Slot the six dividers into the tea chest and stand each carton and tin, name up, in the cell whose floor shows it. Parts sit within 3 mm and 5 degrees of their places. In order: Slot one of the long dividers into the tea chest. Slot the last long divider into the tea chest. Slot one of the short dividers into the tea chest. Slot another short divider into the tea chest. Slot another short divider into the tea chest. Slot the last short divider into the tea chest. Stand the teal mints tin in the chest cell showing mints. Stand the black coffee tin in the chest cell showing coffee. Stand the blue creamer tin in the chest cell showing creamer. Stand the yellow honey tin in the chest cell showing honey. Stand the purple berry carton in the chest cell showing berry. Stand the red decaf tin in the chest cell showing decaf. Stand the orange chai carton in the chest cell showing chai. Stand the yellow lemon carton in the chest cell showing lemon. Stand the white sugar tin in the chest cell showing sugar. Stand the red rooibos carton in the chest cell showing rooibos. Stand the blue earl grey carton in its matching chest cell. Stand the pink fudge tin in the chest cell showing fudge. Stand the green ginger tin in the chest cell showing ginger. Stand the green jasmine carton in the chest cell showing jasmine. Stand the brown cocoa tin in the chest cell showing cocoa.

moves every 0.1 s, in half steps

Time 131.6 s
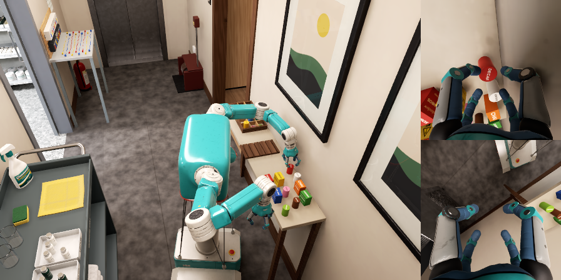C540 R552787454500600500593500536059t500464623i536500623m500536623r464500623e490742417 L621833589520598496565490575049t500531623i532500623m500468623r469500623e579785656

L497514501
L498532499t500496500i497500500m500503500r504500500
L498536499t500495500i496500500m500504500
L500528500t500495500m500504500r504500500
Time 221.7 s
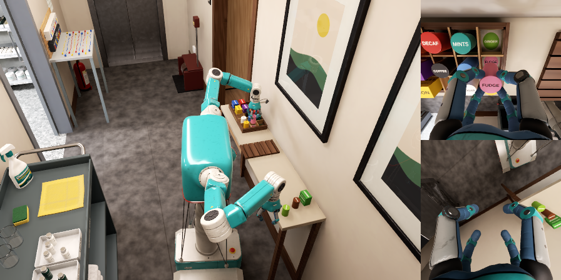C540 R562787459500600500590500545059t500464623i536500623m500536623r464500623e504742417 L575827701500600500586500449032t500522623i523500623m500476623r476500623e507752705

L498498499
hold
hold
hold
hold
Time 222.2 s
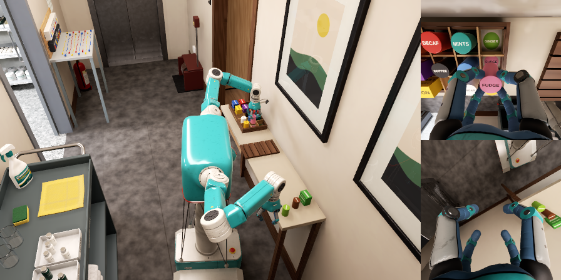C540 R562787459500600500590500545059t500464623i536500623m500536623r464500623e504742417 L575827701500600501586501449032t500522623i523500623m500476623r476500623e507752705

L501508498498498499500
L504522498498496499500
L503538499
L500546500500498500500
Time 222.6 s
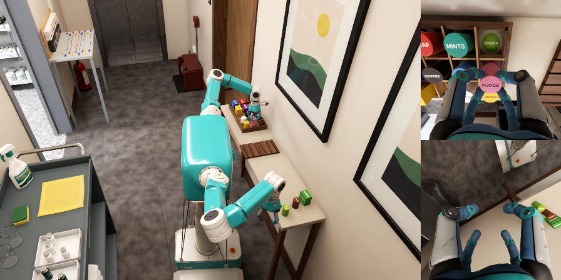C540 R562787459500600500590500545059t500464623i536500623m500536623r464500623e504742417 L576834701500600500587500451032t500522623i523500623m500476623r476500623e508754705

L500536500
L500520500t500493497i490499496m499511496r510499496
L498508499t500498499i497500499m500504499r503500499
Lt500501500i501500500m500499500r499500500
